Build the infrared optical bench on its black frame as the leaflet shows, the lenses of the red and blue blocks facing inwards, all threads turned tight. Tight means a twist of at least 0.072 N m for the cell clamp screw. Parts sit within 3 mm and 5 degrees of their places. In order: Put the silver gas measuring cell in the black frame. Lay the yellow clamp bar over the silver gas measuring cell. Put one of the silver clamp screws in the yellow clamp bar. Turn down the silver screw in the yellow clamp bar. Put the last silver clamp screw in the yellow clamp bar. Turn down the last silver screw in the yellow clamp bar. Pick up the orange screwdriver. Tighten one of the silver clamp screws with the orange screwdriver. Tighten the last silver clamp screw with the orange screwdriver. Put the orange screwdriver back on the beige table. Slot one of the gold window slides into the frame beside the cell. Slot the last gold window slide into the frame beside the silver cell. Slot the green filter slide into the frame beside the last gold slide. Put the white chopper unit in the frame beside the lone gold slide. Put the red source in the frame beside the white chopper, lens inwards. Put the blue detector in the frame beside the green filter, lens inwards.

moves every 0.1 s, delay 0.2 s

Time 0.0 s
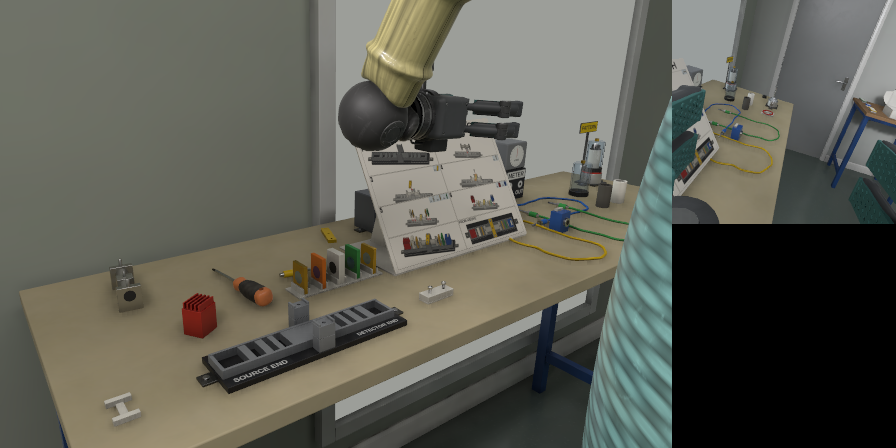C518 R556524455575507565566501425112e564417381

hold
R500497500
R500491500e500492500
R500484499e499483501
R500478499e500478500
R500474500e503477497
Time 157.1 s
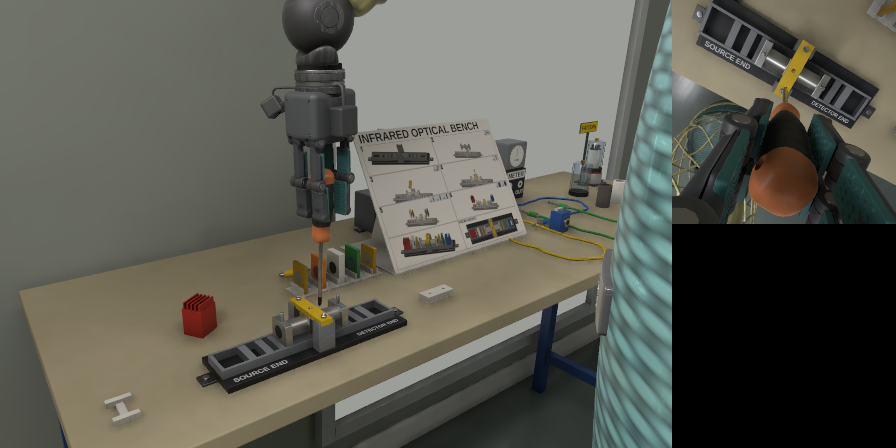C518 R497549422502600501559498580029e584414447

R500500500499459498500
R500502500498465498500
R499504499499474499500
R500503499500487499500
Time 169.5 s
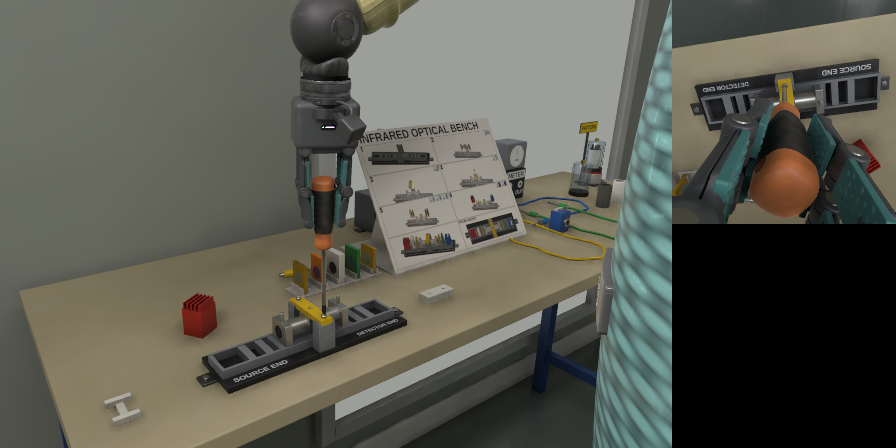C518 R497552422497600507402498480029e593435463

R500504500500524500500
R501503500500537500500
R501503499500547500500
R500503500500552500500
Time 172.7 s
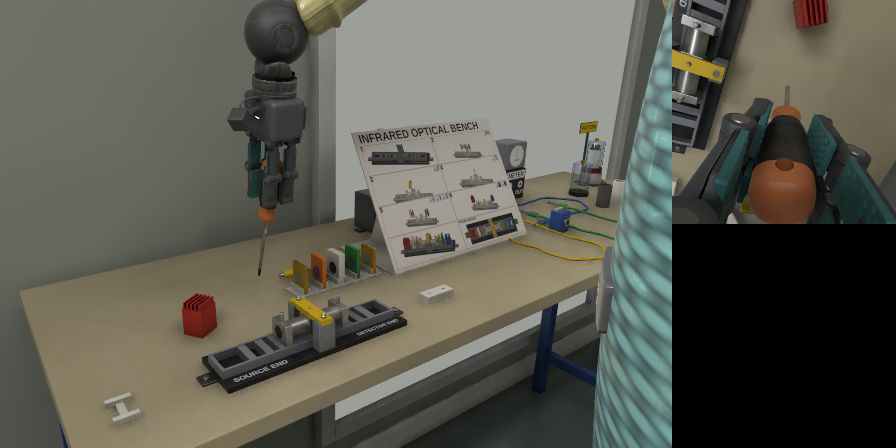C518 R474552451490598516430481569030e581430459

R475506531513460497500
R476507531514460496500
R476507531514461495500
R475507531515461495500
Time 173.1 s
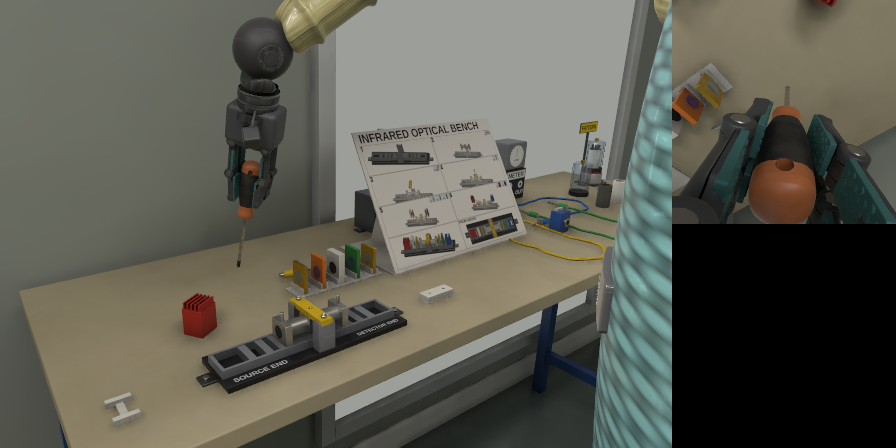C518 R463556465482595525403478513030e575435462

R476508530516462494500
R478513528516465493500
R481519524514471494500
R488523514509482497500
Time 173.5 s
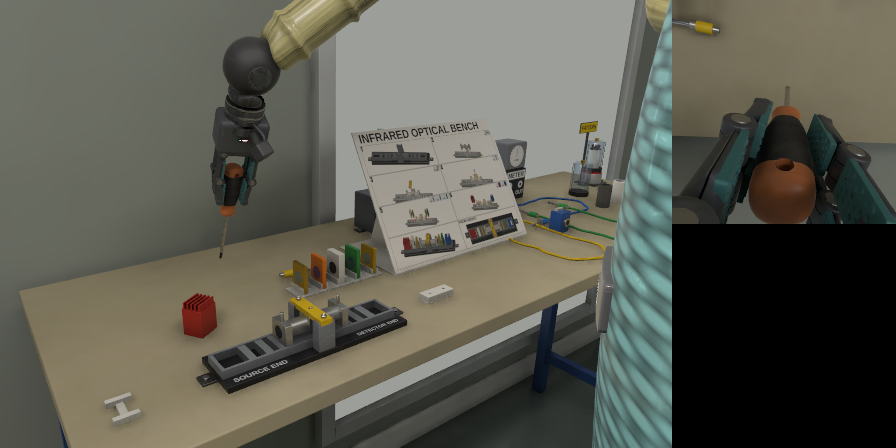C518 R453560479473591533412491453030e569439463

R496523505503493499509
R500517500
R501511498
R500505498
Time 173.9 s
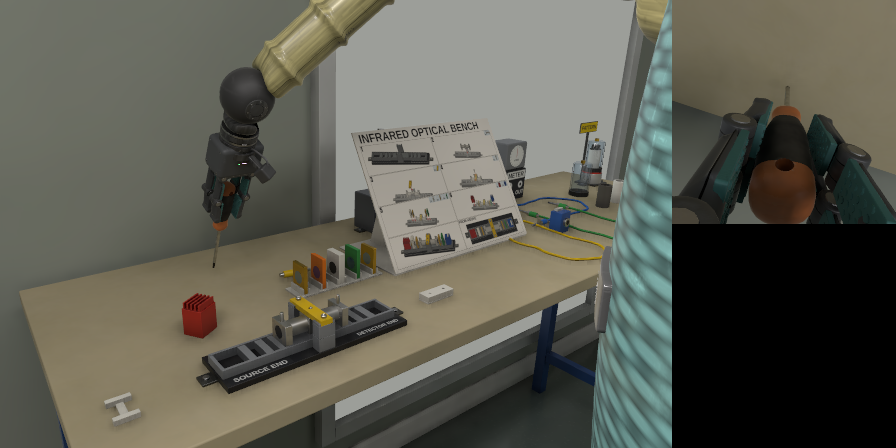C518 R449570484470588535424500435030e561443463

hold
hold
hold
hold
hold
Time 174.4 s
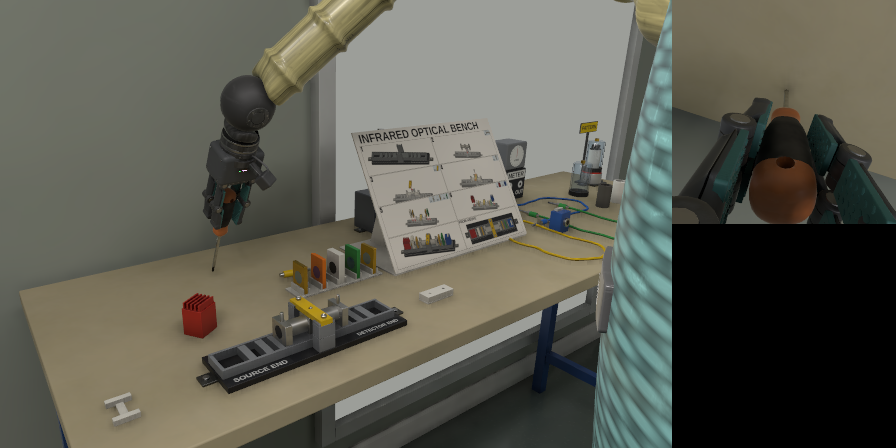C518 R449572484470588535424500435031e560445464

R506504492495500496500
R513510484490500491500
R519517477486500488500
R521524474484500486500
R521530474484500487500
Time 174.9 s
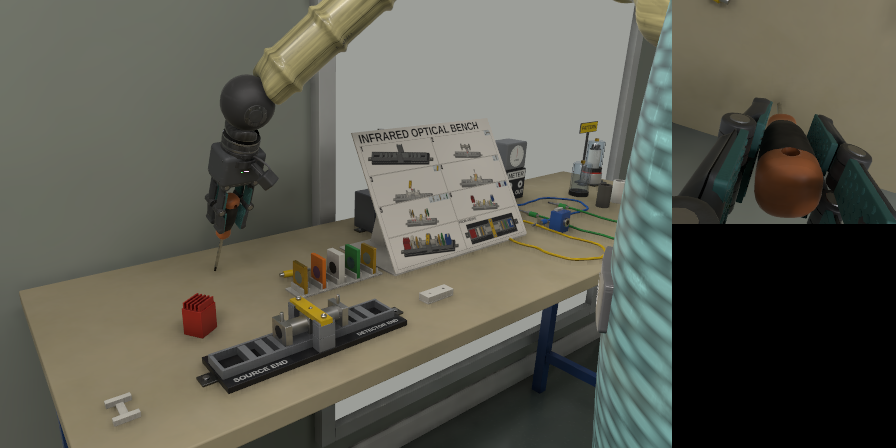C518 R451574481475592529424500435031e560445464

R519534477486500489500
R517537481489500491500
R513537484492500493500
R509532489495500496500
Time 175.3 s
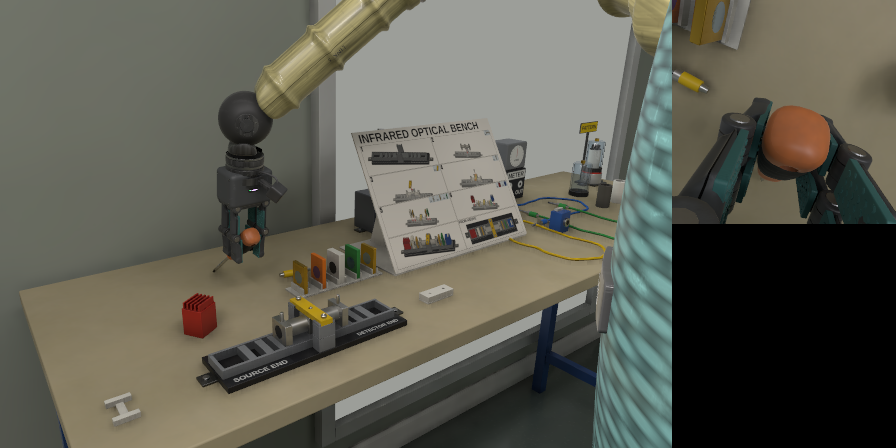C518 R460586470493599509424500435031e559454467

R505525493
R503515496499500500500
R502508497
hold
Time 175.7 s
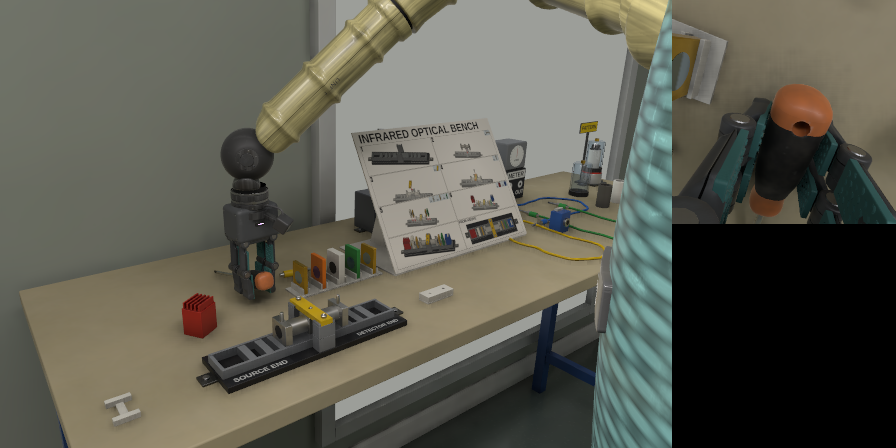C518 R464600466500600501424500434031e555463469

R500500499
hold
hold
R500499500500500500514
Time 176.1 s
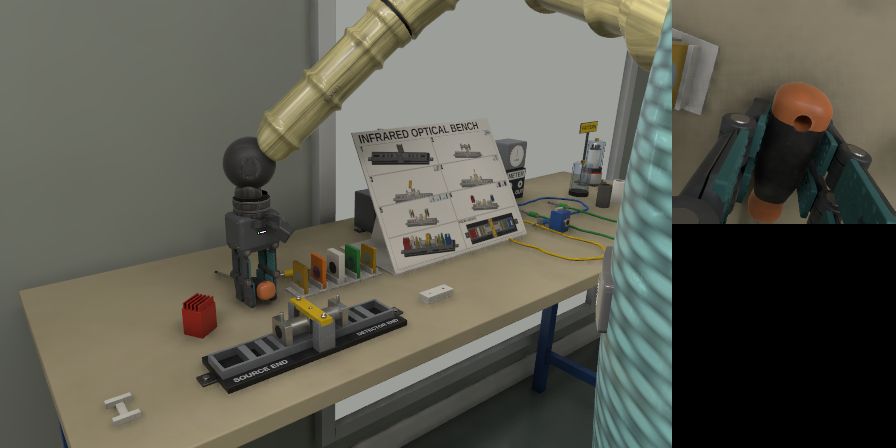C518 R465602465500600500424500435031e554464470

hold
hold
R500500499
R500491499
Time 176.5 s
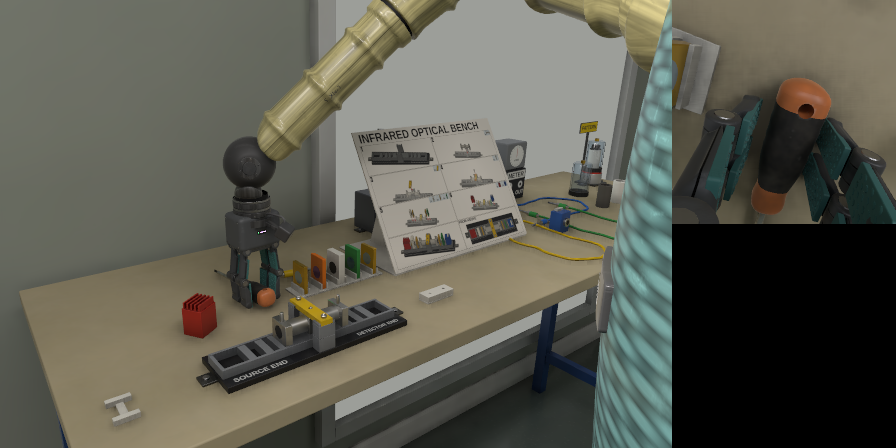C518 R465602465500600500424500435045e554464470

R500475499
R503464500498508502509
R508465502494522507500e538488505
R513472504490534510500e549494508
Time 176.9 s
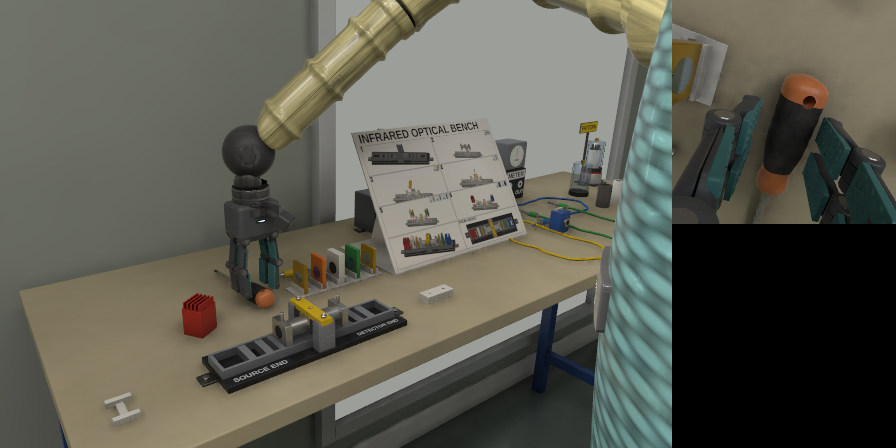C518 R465596465499600500423499436045e557462470

R515481505486540510500e554504510
R515487506483541509500e554512510
R515489505481541508500e556517509
R516488505478541506500e555520507
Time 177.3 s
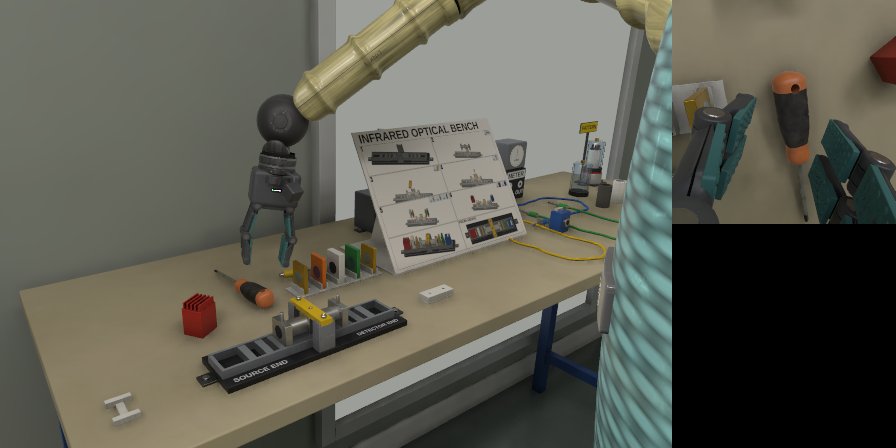C518 R471585467482598488403480484054e577459473

R517488505476540505500e555524505
R517488505475538504500e553528503
R516488506472537502500e551531501
R513496505476529501500e537529500
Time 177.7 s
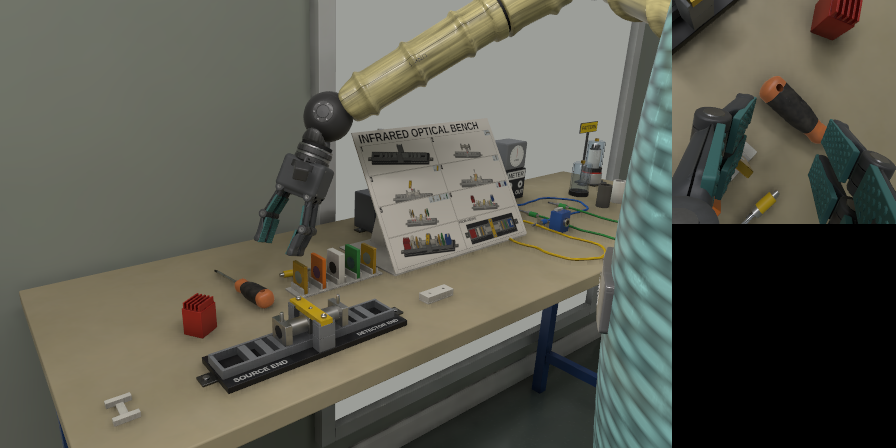C518 R478579470462588473416479550054e600467476

R508511503484518501500e521521500
R503515500492509500500e506512501
R501509499e501506501
R499501498500500500500e501500500
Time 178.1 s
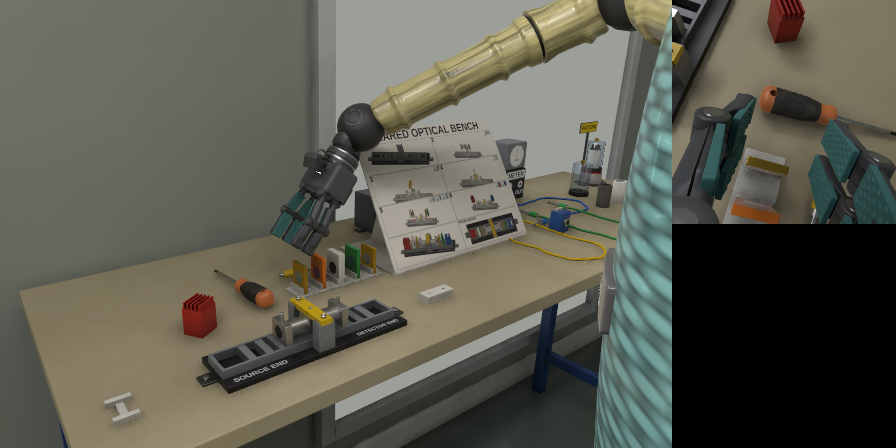C518 R482580472449578464442499581054e617478477

R500499498
hold
hold
hold
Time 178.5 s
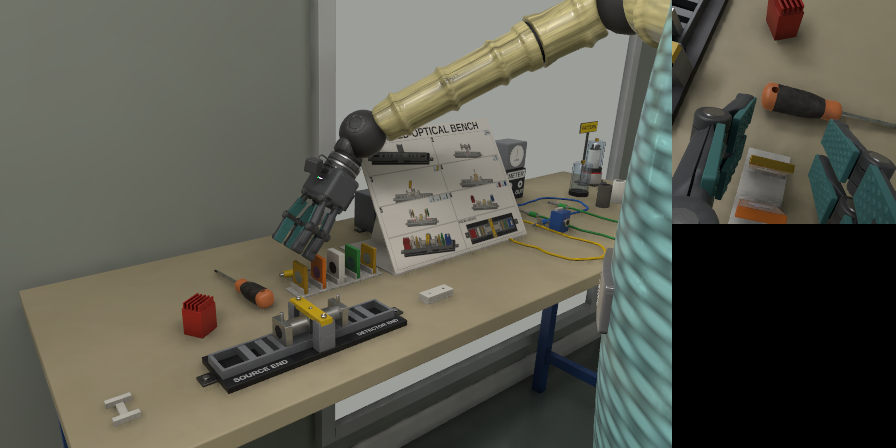C518 R483581472448578464443500582054e617480477

R500500499
hold
R500499500
R500503499
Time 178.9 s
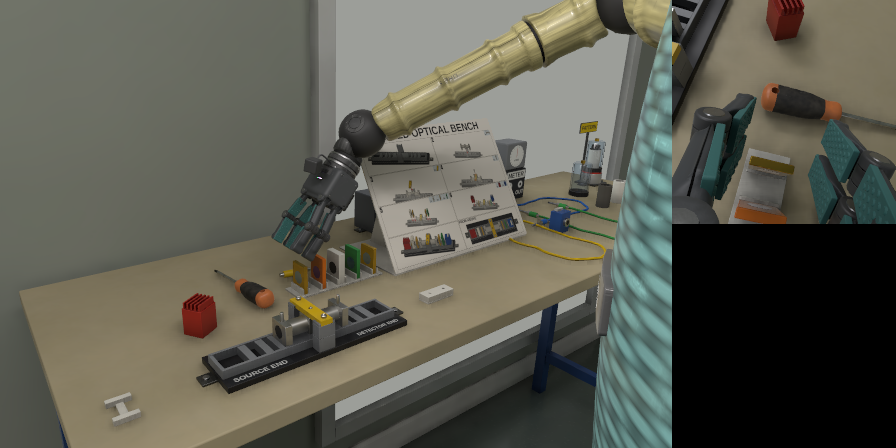C518 R483582472448578464442500582054e617480477

R499510498500499500500
R499515498500498500500
R500514499500498500500
R501511499500498500500
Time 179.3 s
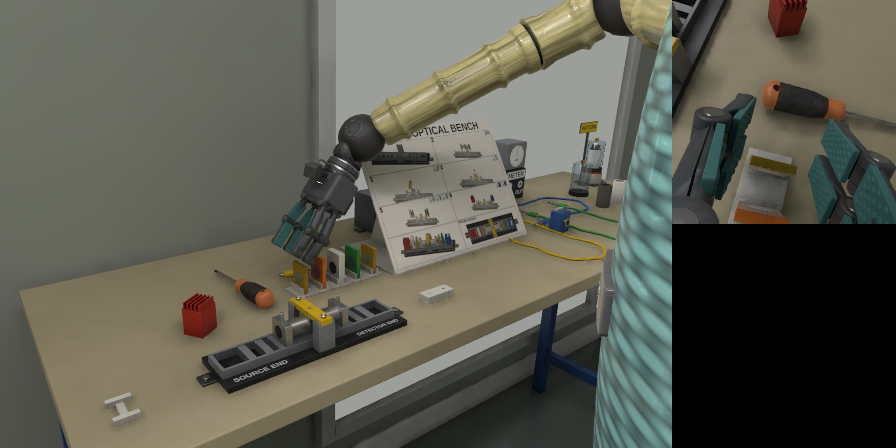C518 R482584472449578463442500581054e616481477

R501507499
R500504499
hold
hold
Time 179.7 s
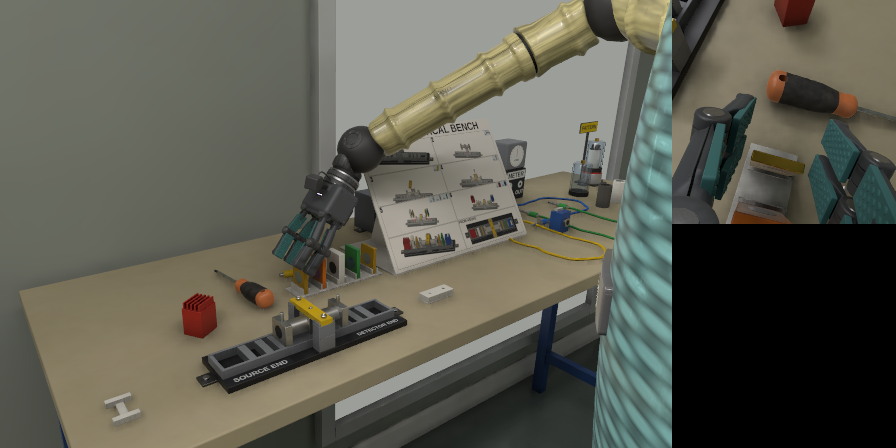C518 R483589472450578462440500580054e614482478

R500499499500500500478
hold
hold
hold
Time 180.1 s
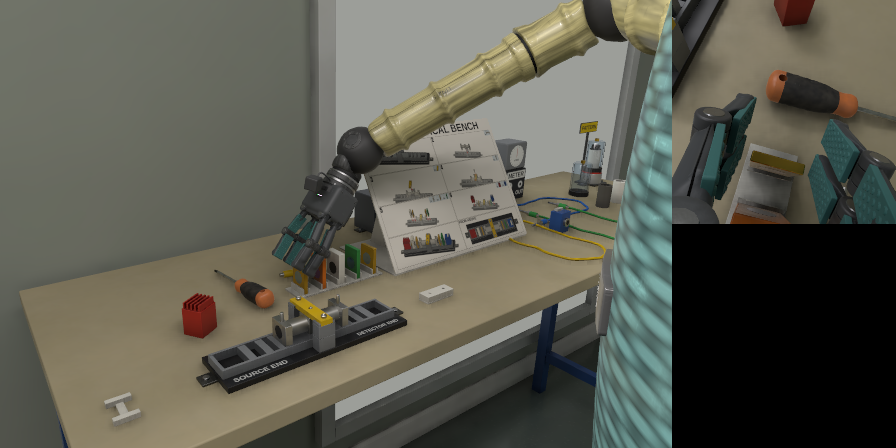C518 R483589472450578462440500580049e614483478

hold
hold
R500484499
R499467497e513489496
R498457489e514486495
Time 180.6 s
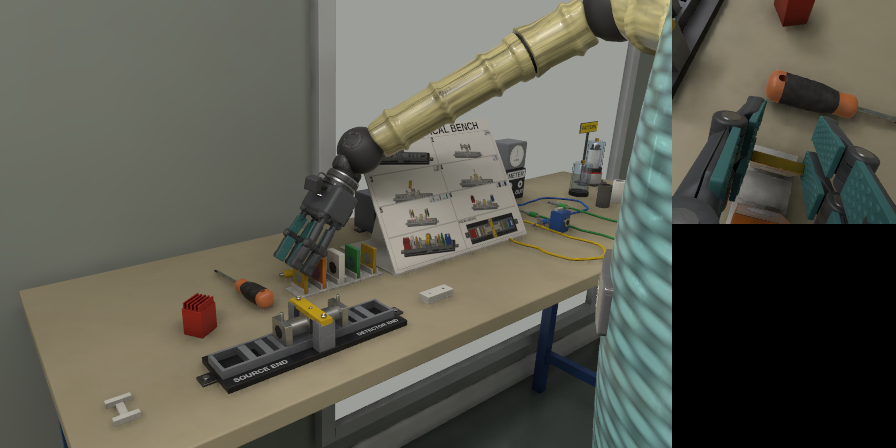C518 R483589472450578462440500580039e614483478

R497457479e513486495
R495466467500500500500e508483495
R493478457
R493489451
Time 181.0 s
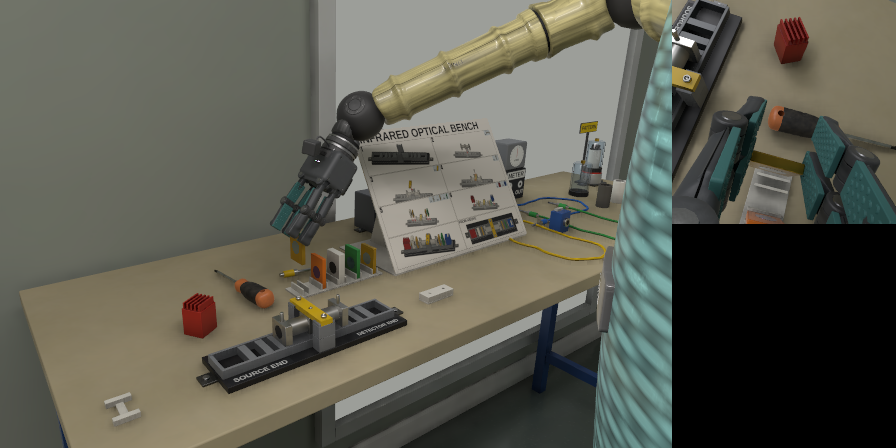C518 R482571466449578462440500580039e620478476

R493496449500500500500
R493499449
R493500450e472470496
R493503449
